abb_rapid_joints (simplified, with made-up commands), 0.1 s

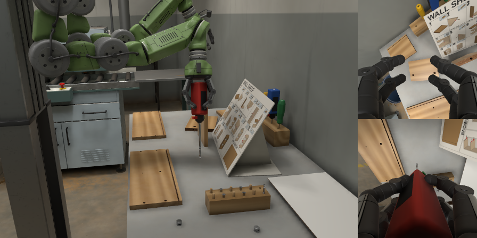R joints -20 -13 90 30 45 -152 84, 484 -131 258, -4 -32 -95, 99 -14 0, 20, tips 19 -18 144, 18 19 145, -18 17 145, -18 -17 145. L joints 10 -7 87 53 47 -130 94, 598 290 412, 49 8 -87, -45 -83 -33, 40, tips 18 28 147, 18 -28 147, -18 -27 147, -18 28 147. Torso joints 785. Base. Camera 295 -1155 553, 11 94 -31, 99 -12 -3
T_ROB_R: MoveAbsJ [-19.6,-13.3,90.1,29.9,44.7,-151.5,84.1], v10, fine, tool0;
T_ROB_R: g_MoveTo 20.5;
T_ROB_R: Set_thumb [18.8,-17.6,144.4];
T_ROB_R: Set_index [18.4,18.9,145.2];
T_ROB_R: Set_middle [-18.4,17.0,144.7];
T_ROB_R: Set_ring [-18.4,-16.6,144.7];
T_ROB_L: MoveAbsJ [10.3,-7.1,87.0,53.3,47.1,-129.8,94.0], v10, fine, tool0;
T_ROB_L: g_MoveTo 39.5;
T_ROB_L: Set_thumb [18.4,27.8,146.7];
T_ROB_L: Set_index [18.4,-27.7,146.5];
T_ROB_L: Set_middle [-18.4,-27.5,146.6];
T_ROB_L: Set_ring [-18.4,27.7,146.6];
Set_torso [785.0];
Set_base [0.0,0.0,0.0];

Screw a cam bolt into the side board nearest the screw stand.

T_ROB_R: MoveAbsJ [-20.4,-23.1,95.5,35.8,50.2,-155.7,86.6], v400, fine, tool0;
T_ROB_R: g_MoveTo 5.4;
T_ROB_R: Set_thumb [18.1,15.8,124.7];
T_ROB_R: Set_index [21.4,-30.1,108.2];
T_ROB_R: Set_middle [-15.4,-28.0,113.7];
T_ROB_R: Set_ring [-15.4,28.4,113.7];
T_ROB_L: MoveAbsJ [10.2,-6.4,87.7,52.4,47.7,-130.7,94.6], v40, fine, tool0;
Set_torso [778.4];
Set_base [-0.1,-0.1,0.0];
